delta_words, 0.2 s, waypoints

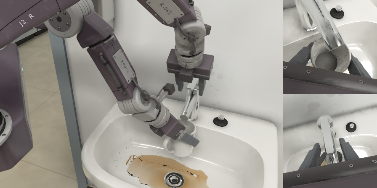R 148 433 687, 17 89 43, 92 0 -38, 50. L 140 580 652, 60 73 34, 49 1 -87, 79. Camera 1422, 0 55 83, 100 0 0

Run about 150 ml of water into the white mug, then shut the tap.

R right 0 tipaway 0 L up 1 tipaway 0 close 10
